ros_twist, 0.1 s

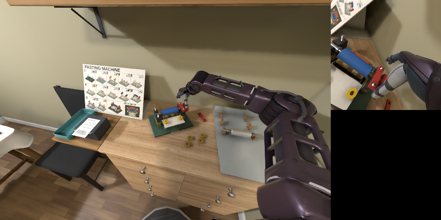R 602 -188 133, 0 1 -100, 98 18 0, 81, tips 12 -11 103, 20 90 104, 5 90 105, -8 34 55, -18 33 50. Base. Camera 133 -16 525, 72 -12 -68, -16 -99 0

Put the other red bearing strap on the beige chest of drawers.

twist: {linear: {x: 0.003, y: 0.000, z: -0.059}, angular: {x: 0.00, y: 0.00, z: 0.00}}
gripper: {position: 0.080}
thumb: {thumb_x: 0.000, thumb_y: 0.000, thumb_z: 0.000}
index: {index_x: 0.000, index_y: 0.000, index_z: 0.000}
middle: {middle_x: 0.000, middle_y: 0.000, middle_z: 0.000}
ring: {ring_x: 0.000, ring_y: 0.000, ring_z: 0.000}
little: {little_x: 0.000, little_y: 0.000, little_z: 0.000}
cmd_vel: {linear: {x: 0.000, y: 0.000}, angular: {z: 0.00}}
